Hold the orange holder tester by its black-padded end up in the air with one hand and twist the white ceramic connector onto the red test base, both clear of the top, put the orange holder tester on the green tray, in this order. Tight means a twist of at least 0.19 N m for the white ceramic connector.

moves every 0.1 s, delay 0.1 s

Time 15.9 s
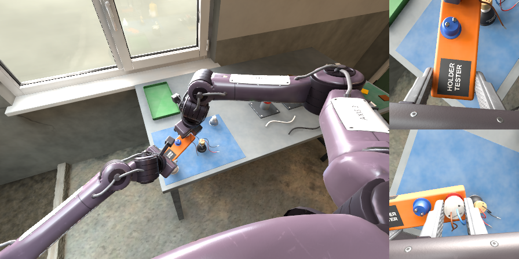C551 R495641358484594530570490571027e578560325 L478652338515577562576531443055e408605241

hold
hold
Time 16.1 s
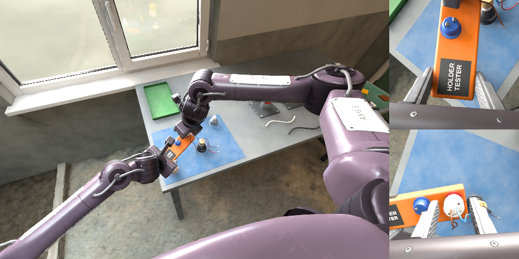C551 R495641358484594530570490570042e578560325 L478653338514577562577531444055e408605241

hold
hold
R503483494
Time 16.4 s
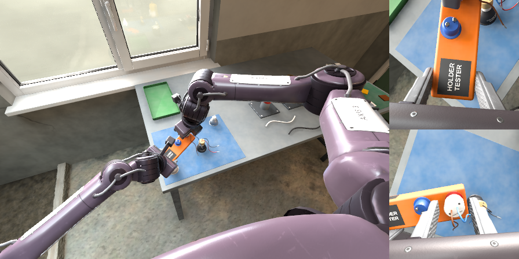C551 R495641358484594530570490570042e578560325 L478653338514577562577531444055e408605242

R507467489
R513464488e514480498 L500498498501501500500
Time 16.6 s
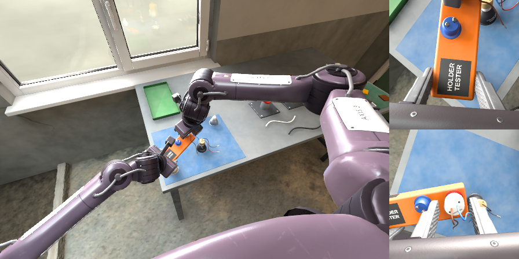C551 R496638357484594530571490570042e579559324 L479653338514577562577531444055e409605241

R520469490e518476495 L499498501500500499500
R528478493e525483489 L496497514498494497500e502500502
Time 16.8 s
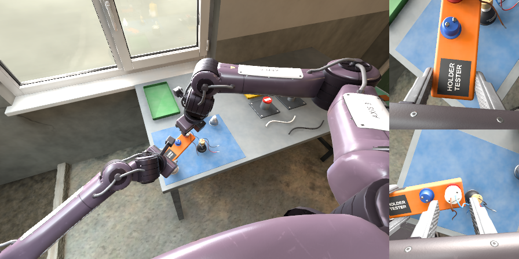C551 R499630355483594530571490570042e582554324 L479652338514577562576532443055e408605241

R534487497e531491485 L494497527496488495500e522506517
R539493499 L494498533495486495500e528509522
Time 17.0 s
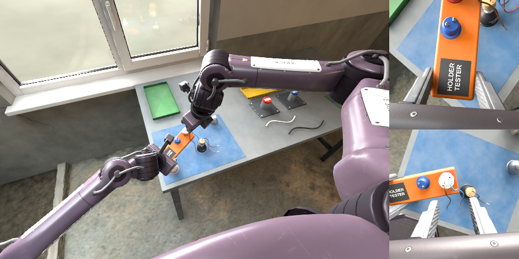C551 R505625354483594530571490570042e588551322 L478652341513578561579529446055e410606243

R538494500 L493497534495486494500
R530494499 L492495533496485494500
